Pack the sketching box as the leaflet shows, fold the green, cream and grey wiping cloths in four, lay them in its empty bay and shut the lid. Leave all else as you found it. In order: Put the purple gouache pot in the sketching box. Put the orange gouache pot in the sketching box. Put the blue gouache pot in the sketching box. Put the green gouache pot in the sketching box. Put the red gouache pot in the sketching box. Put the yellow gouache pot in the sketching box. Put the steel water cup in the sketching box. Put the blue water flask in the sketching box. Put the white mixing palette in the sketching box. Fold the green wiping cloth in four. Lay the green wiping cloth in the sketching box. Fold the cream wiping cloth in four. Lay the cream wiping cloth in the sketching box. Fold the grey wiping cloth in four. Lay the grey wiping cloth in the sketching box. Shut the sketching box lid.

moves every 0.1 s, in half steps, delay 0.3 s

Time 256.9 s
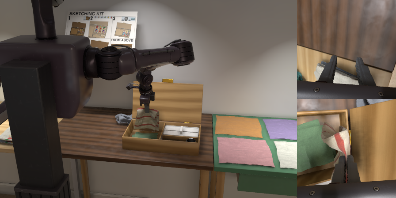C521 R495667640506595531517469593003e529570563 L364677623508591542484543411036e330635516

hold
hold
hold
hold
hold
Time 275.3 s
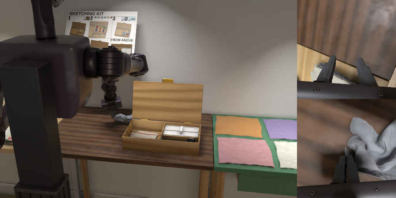C521 R445690677503594535597488522002e483592600 L366677623515589543497544410040e348636513

R475460484506492499500 L509496498499490484500
R467450481506492499500 L511496498500486480500
R466452478506492499500 L513496499500484480505
R463452480506490499500 L510494500500484480500
R463452480506490501500 L510494502500486480500e529506510
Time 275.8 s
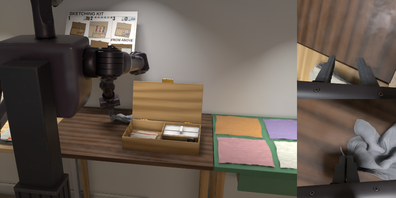C521 R441686676502593537596488525002e485589600 L366676624519588543503544410043e344637516

R463450480505488503500 L510494502501486478500e514506511
R464452478507486504500 L508496500501486478505e501504504
R464450478509486506500 L508494500500486480500
R464450476509486506500e517478495 L510494500500486480500e495498497
R468448477507486506500e515476497 L510494502500484480500e493496494
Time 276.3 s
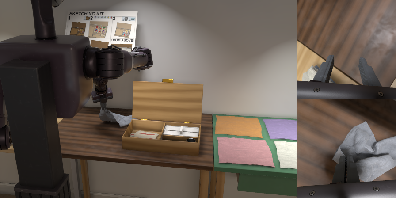C521 R431673671498591542593487533002e489584599 L369675624530583547525541412048e354638517

R466450476507484506500e515480495 L508494502500484480505e493496494
R468448479509484506500e516482493 L508494502501486478500e499496494
R468446479509484506500e516482493 L508494502501486478500e495494493
R467444483509482508500e516482491 L508494500500486480500e500494492
R467444483511482508500e518484492 L508494500500486480505e496494489
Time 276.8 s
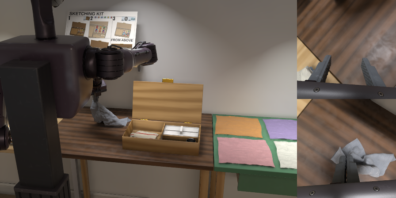C521 R421659665487587548589488545002e494578598 L371674625539576552545534417058e353637514

R471444484512482509500e521484490 L508494502500484480500e486494487
R471442484512480509500 L510492502500486480500e482492486
R475440484512480509500 L508492502501486478500e494492489
R478438487512480509500 L508492502501486478505e512494490
R482438486512482509500 L508494502500486480500e508494489
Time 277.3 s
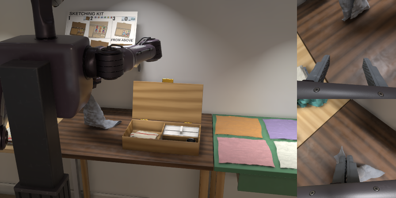C521 R412644661473580553581489558002e500573596 L373673626546568558562523425063e352635511

R486436489512486509500 L508494502500484480500e495492487
R488442489512488509500 L506494501500486482500e496492489
R489448492511488508500 L504494501501488484500e496494491
R493456494509490508500 L504496501501490486500
R497468495505492505500 L504496499500494490503
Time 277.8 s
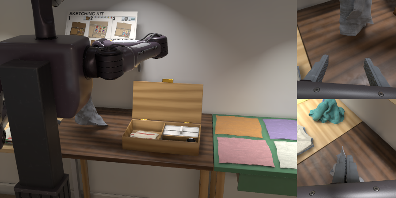C521 R407627657457571556571488569002e506569591 L376671627550558565575509434068e352632507

R498480498 L502496498501496494500
hold
hold
hold
hold
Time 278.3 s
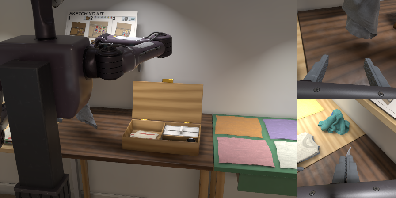C521 R405617656449564557566487574002e510567588 L377670628551551569581500441068e352631505

hold
hold
hold
L498498500
hold
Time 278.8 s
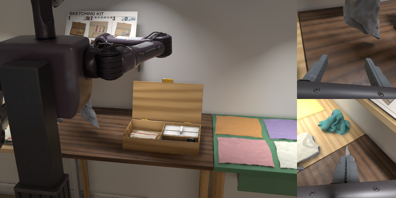C521 R405617656449564557566487574002e510567588 L377670628551551569581500441071e353631505

L498500498
hold
hold
hold
hold
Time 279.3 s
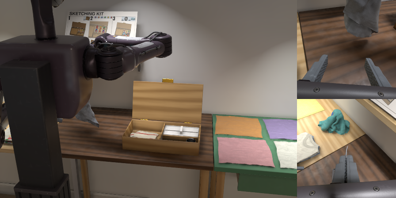C521 R405617656449564557566487574002e510567588 L376670628551551569581500441071e352631505

hold
hold
hold
hold
hold
